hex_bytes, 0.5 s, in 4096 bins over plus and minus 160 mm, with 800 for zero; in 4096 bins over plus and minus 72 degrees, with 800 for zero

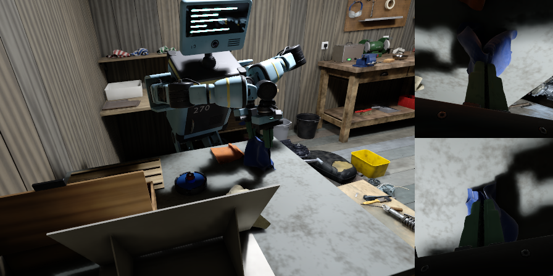R 207 431 847, 6 99 -13, -89 0 -45, 3. L 160 435 946, 13 95 -28, 90 1 44, 2. Base. Camera 558, -3 42 91, 100 7 0

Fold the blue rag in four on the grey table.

7606856AA82F7DB839FD38859A468A7D1817838FE0800800800
